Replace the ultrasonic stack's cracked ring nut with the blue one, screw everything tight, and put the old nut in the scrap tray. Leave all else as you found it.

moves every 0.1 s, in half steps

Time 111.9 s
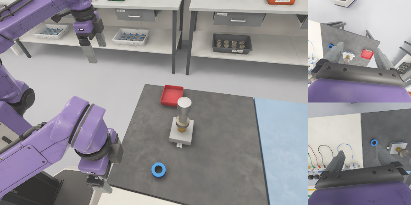C550 R465615287500600500513500599094e392595264 L442592386500600500513500599094e371565351

hold
Le496496507
Le489492516
Le483488525
hold
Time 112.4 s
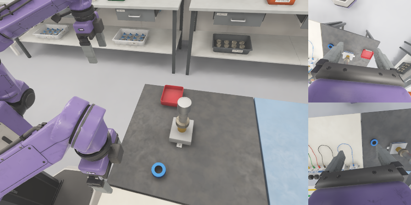C550 R465615287500600500513500599094e392595264 L442592386500600500513500599094e370564353

hold
hold
hold
hold
hold
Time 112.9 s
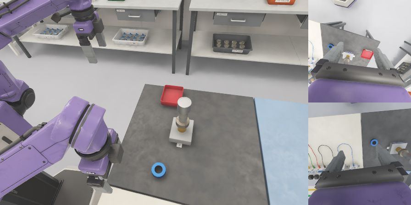C550 R465615287500600500513500599094e392595264 L442592386500600500513500599094e369563355

B501500498
B510500488
B525499470
R506504493 L508502493 B539498452
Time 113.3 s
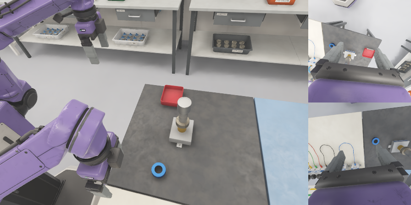C550 R467614282501600500517500599094e395595261 L448592382501600499517500599094e375563352

B546498444
B546498445
L498498498 B538498454
R491492504 B524499471
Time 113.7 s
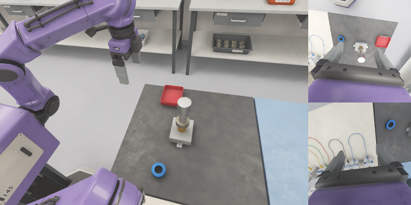C550 R481616254499600500532500595094e403594245 L478593355499600500532500595094e398563339

hold
R494494511 L490496510
hold
hold
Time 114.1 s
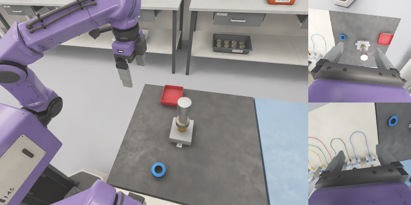C550 R480615253500600500533500594094e405595244 L478592354500600500533500594094e401563338

hold
hold
R498498500
hold
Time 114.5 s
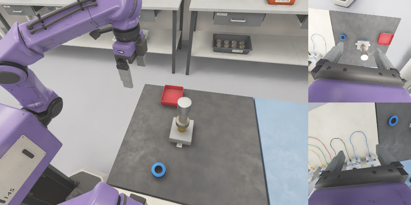C550 R481615252500600500533500594094e405595245 L479592353500600500533500594094e401563338

hold
hold
hold
hold
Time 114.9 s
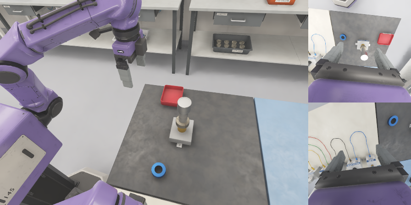C550 R481615252500600500533500594094e405595245 L479592353500600500533500594094e401563338

hold
L522518503500526500492
L545536501500556500500
L567554504500594500500
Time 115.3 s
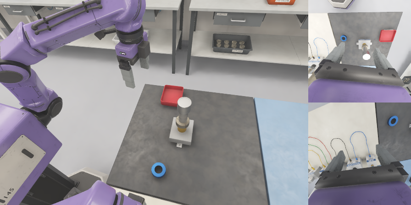C550 R481615252500600500533500594094e405595245 L482595354500600500548500588086e403563339

L579562504500622500500e561516523
L583566505500638500500e566520526
L583566505500646498500e568524528
L583568505500650498500e569526533
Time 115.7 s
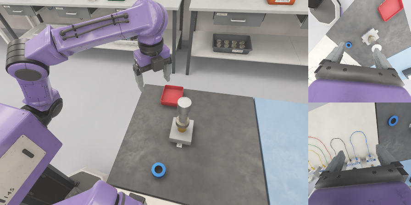C550 R481615252500600500533500594094e405595245 L495605354499600500594501535086e412566343

L583568505498652498500e570532537
L585568505500652498500e572536537
L585568505500652498500e574544538
L583566505500650498500e576550538
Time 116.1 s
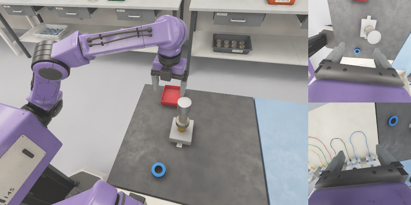C550 R481615252500600500533500594094e405595245 L508616355499600500590501457086e424572349

L579564504498646498500e574556536
L569554504498620498500
L556544506498588498500
L536528503500552498500
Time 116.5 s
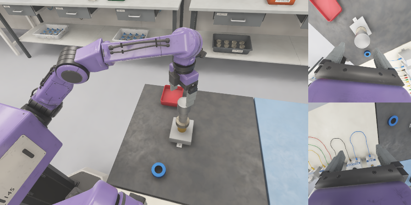C550 R481615252500600500533500594094e405595245 L518624356499600500548500412086e434580354

hold
hold
hold
hold
hold
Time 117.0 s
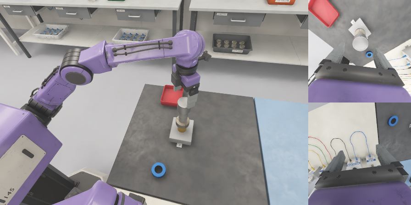C550 R481615252500600500533500594094e405595245 L520625356500600500542500409086e436582354

hold
L500500500
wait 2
L506516501500528500486
L512534502500560500500
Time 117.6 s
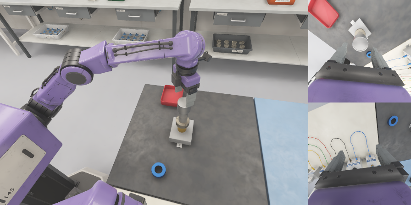C550 R481615252500600500533500594094e405595245 L520626356500600500536500407072e437582354

L512550502500600500500
L510556502500624500500
L504550501500620500500e500500508
L500540500500604500500e499498514
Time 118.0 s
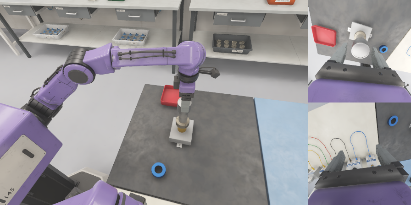C550 R481615252500600500533500594094e405595245 L522634356500600500478500402072e438584357

L498534498500586500500e500500549
L498530498500576500500e506512591
L500530498498568500500e513532615
Re500498498 L502530500498560498500e517548616
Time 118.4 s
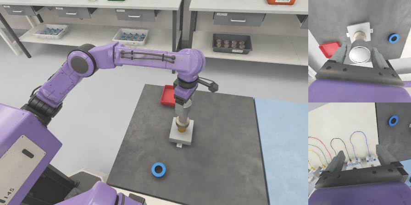C550 R481615252500600500533500594094e405595245 L521640356499600500440499420072e439585367

L504526503498548498500e517554595
L504516503501532496500e512540562
hold
L500500500500506498500
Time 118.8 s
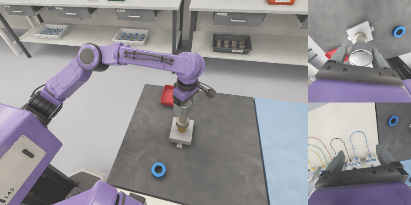C550 R481615252500600500533500594094e405596245 L521643356500600500427500431072e441592378

hold
hold
hold
L500500498500500500460
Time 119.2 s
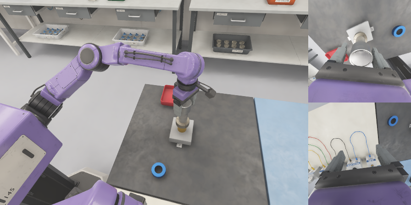C550 R481615252500600500533500594094e405596245 L521643356500600500427500431071e441592379

L500500498500500500460
L500498500500500500460
L505498503500500500490
L505498503500482500490
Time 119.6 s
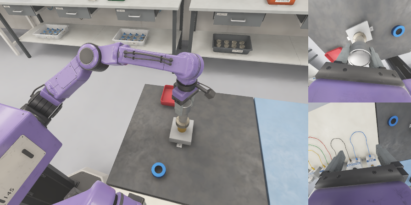C550 R481615252500600500533500594094e405596245 L521643356500600500427500432053e441592379

L505498503500436500490
L505498503500390500500
L505498503500354500500
L505498503500340500500
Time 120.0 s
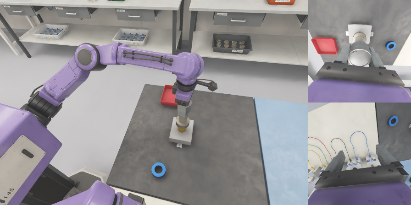C550 R480615252500600500533500594094e405596245 L521643356500600500472500404053e440590377

L505498503500334500500
L505498503500334500500
L505498503500332500500
L505498503500332500500
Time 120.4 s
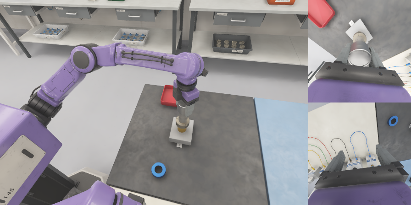C550 R481615252500600500533500594094e405596245 L521643356500600500555500417053e439587372

L505498503500332500500
L505498503500334500500
L505498503500334500500
L505498503500334500500
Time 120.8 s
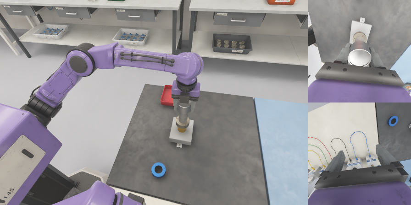C550 R481615252500600500533500594094e405596245 L521643356500600500599500489053e438584367

L505498503500334500500
L505498503500334500500
L505498503500332500500
L505498503500332500500
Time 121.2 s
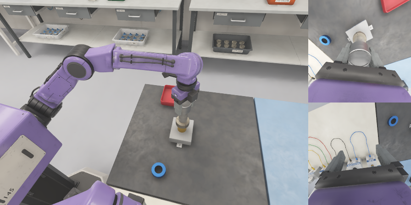C550 R481615252500600500533500594094e405596245 L521643356500600500572500569053e437583361

L505498503500332500500
L505498503500334500500
L505498503500334500500
L505498503500334500500
